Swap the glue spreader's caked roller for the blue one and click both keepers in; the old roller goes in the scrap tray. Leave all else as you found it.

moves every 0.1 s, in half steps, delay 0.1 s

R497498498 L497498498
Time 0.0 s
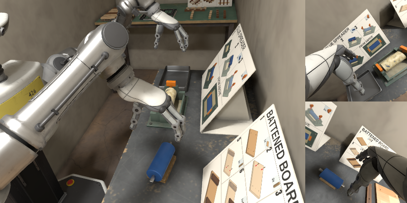C534 R494599366500600500595500469104t509490633i525612635m507613635r489613631e423568303 L510596485500600500405500531104t509510633i525388635m507387635r489387631e445597554

Le488478505
Le463448516
Le452428516
Le452430512
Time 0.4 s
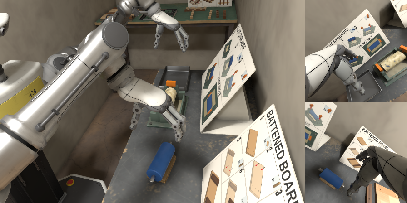C534 R494599366500600500595500469104t509490633i525612635m507613635r489613631e423568303 L510596485499600500405499531104t509510633i525388635m507387635r489387631e442591555

Le463440504
Le468452503
Le477464501
Le484474500
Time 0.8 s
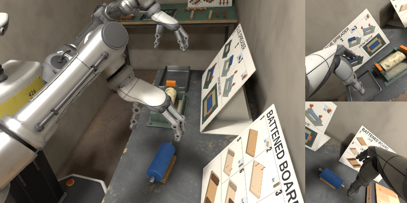C534 R494599366500600500595500469104t509490633i525612635m507613635r489613631e423568303 L510596485499600500405499531104t509510633i525388635m507387635r489387631e433578557

Le489480499
hold
Le494488499
hold
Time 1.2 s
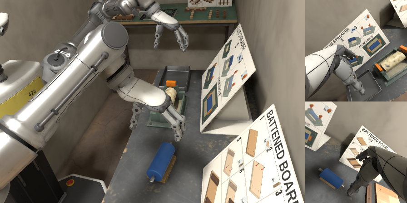C534 R494599366500600500595500469104t509490633i525612635m507613635r489613631e423568303 L510596485499600500405500531104t509510633i525388635m507387635r489387631e430573557

Le494488499
hold
Le499490497
hold
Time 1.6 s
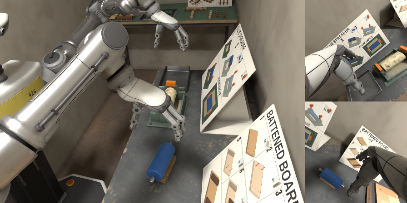C534 R494599366500600500595500469104t509490633i525612635m507613635r489613631e423568303 L510596485500600500405500531104t509510633i525388635m507387635r489387631e428571557

Le498488496
hold
hold
Le499492497
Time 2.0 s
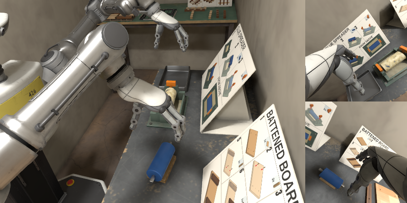C534 R494599366500600500595500469104t509490633i525612635m507613635r489613631e423568303 L510596485500600500405500531104t509510633i525388635m507387635r489387631e427569557

hold
hold
hold
hold
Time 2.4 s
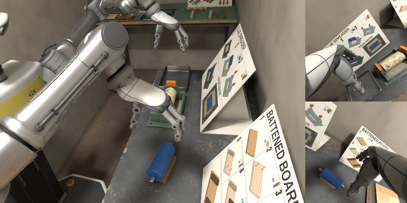C534 R494599366500600500595500469104t509490633i525612635m507613635r489613631e423568303 L510596485500600500405500531104t509510633i525388635m507387635r489387631e427568557

L498502496500508500500t500499500i500501500m500501500r500501500
L497504494498518499500t501496501i500504501m500504500r500504500
L497508489497528498500t501493500i500507500m500508500r500508500
L496510486497536498500t501491500i500509500m500510500r500510500
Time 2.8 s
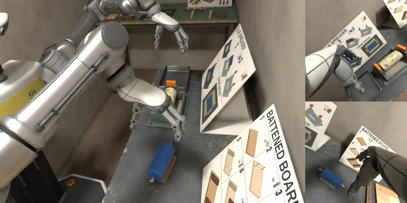C534 R494599366500600500595500469104t509490633i525612635m507613635r489613631e423568303 L510597484500600499408500539101t509507634i525390635m506390635r489389631e426568557

L497512485497540498500t502490500i500510500m500511500r500510500
L496514484497540498500t502490500i500510500m500510500r500510500
L496514484497540498500t502490500i500510500m500511500r500511500
L497514485497540498500t502489500i500511500m500511500r500511500
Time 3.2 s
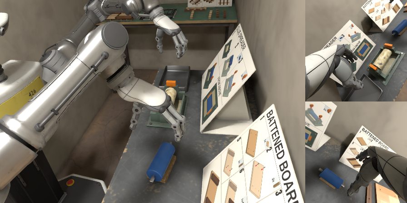C534 R494599366500600500595500469104t509490633i525612635m507613635r489613631e423568303 L510601481501600497423502564075t511495634i525404636m506403635r489403631e426569557

L497514485497538498500t502489500i500511500m500511500r500511500
L497516485497538498500t502489500i500511500m500511500r500511500
L496514484497540498500t502490500i500511500m500511500r500511500
L496516484497540498500t501491501i500510500m500510500r500511500
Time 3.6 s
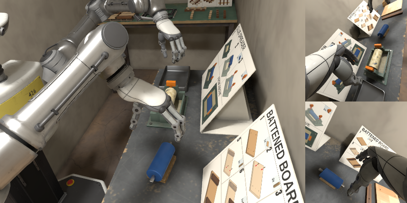C534 R494599366500600500595500469104t509490633i525612635m507613635r489613631e423568303 L510604478501600494445505583047t513481634i525418636m506418635r489417631e428569556

L497516485497540498500t501493501i500505500m500505500r500505500
L497518485497540498500t500498500i500504500m500504500r500503500
L498518483497538498500i500501500m500501500r500501500e532490479
L498520483497538498500t500495498i500504499m500502499e533488478
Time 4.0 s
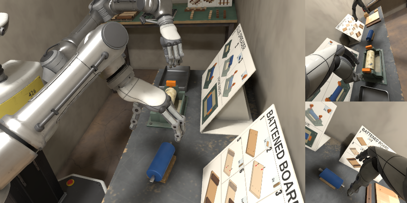C534 R494599366500600500595500469104t509490633i525612635m507613635r489613631e423568303 L510608475500600492471508595032t514474634i525426636m506426635r489425631e433568554

L496520484497540498500t500499500i500501500m500501500
L496524484498540499500t500498500i500502500m500501500
L497528485498540499500t500493499i500504499m500502500
L497532485498538499500t500500501i500499500m500499500
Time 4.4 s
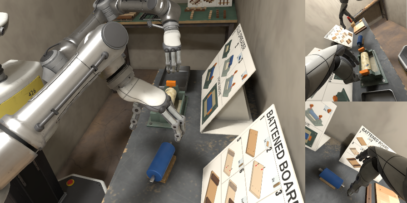C534 R494599366500600500595500469104t509490633i525612635m507613635r489613631e423568303 L509613471499599490500510599029t515472634i525428635m506427635r489425631e439567550

L498540487498532499500m500499500
L497544489498526499500t499504501
L497544494498516499500
L498538496
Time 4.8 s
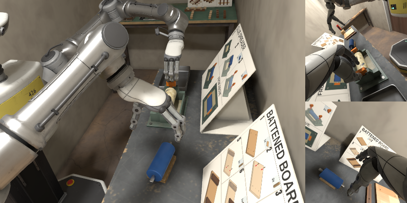C534 R494599366500600500595500469104t509490633i525612635m507613635r489613631e423568303 L509622469497599488522512597029t515472635i525427635m506426635r489425631e446568546

L498524499
hold
hold
hold
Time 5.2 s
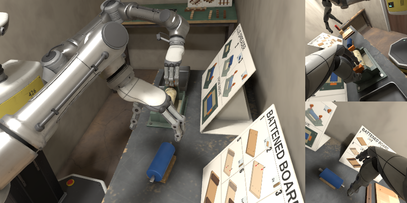C534 R494599366500600500595500469104t509490633i525612635m507613635r489613631e423568303 L509627469497599488523512596030t515473634i525427635m506426635r489425631e448570545

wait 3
L495496497
L495494497
hold
hold
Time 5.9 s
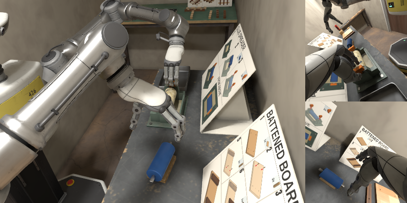C534 R494599366500600500595500469104t509490633i525612635m507613635r489613631e423568303 L509627469497599488523512597030t515473634i525427635m506426635r489425631e448570545

hold
Lt501495500i500503500m500503500r500503500
Lt501494500i500505500m500505500r500505500
Lt501494500i500505500r500505500
Lt501495500i500505500m500505500r500505500
Lt501495500i500505500m500505500r500505500
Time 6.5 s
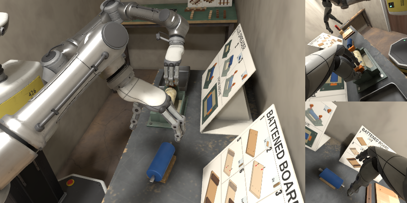C534 R494599366500600500595500469104t509490633i525612635m507613635r489613631e423568303 L509627469497599488523512597020t516467634i525431635m506431635r489430631e448570545

Lt501495500i500505500m500505500r500505500
Lt500500499i500505500m500505500r500505500
Lt500501500i500505500m500505500r500505500
Lt501493498i499503499m500501499r500505500
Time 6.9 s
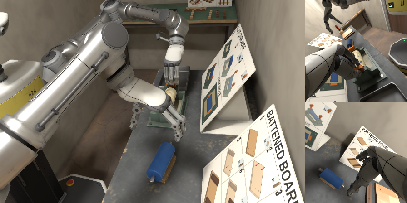C534 R494599366500600500595500469104t509490633i525612635m507613635r489613631e423568303 L509627469497599488523512597012t516464635i525436636m506436636r489436631e448570545

Lt502481495i499508497m500503498
L497496501t503471489i498512494m500505497
L496492500t503471488i498515494m500507497
L497478498t503472488i497516493m499509496r500501500
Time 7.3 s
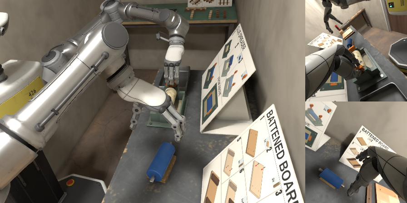C534 R494599366500600500595500469104t509490633i525612635m507613635r489613631e423568303 L509627469497599488523512597009t517462634i525437636m507436635r489441631e448570545

L495456497t503473489e502486492
L492442491t503473489i497517493e501480489
L490446478t503473489
L486460453t503473489
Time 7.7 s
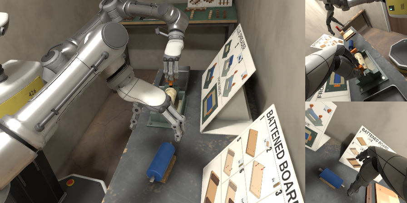C534 R494599366500600500595500469104t509490633i525612635m507613635r489613631e423568303 L509619468498599488523512597008t517461634i524436635m506436635r489442631e447567545

L477476420t503473489
L468486399t502473489
L463490391t502473489e532480461
L463494391t502473489e535478455
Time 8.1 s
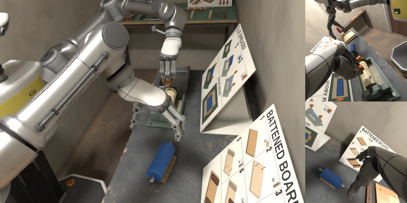C534 R494599366500600500595500469104t509490633i525612635m507613635r489613631e423568303 L505614454497599489523512597008t517461634i524436635m506436635r489442631e450565541

L463498391t502473489e538480450
L465508392t502473489e540484447
L465522395t502474489e542488443
L468544406t502474489e542494443
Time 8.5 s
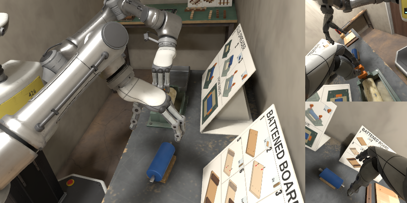C534 R494599366500600500595500469104t509490633i525612635m507613635r489613631e423568303 L497614431497599489523511597008t517461634i524436635m506436635r489442631e457560531

L472568420t502474489e541504448
L478586441t502474489e539516456
L484598463t501474489e536526465
L490588481t501474489e530530476
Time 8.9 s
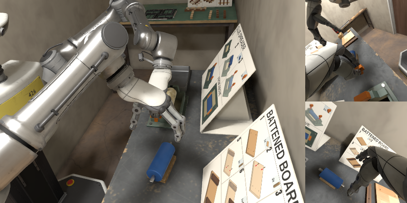C534 R494599366500600500595500469104t509490633i525612635m507613635r489613631e423568303 L492627414497599489523511597008t517461634i524436635m506436635r489442631e465560520

L495566493t501474489m500510496e522526485
R497498501 L498538499t501474489e513518494
L497516501t501474489e506510497
Lt501474489e504504498
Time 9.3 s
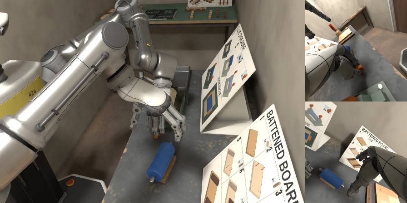C534 R494599366500600500595500469104t509490633i525612635m507613635r489613631e423568303 L491642411497599488523512597008t517461634i524437635m506436635r489442631e470564517

L497498501t501474489
Lt501474489
Lt501474489
Lt501474489
Lt500486496i499509497m500505498
L498500499t500499500i500501500m500501500
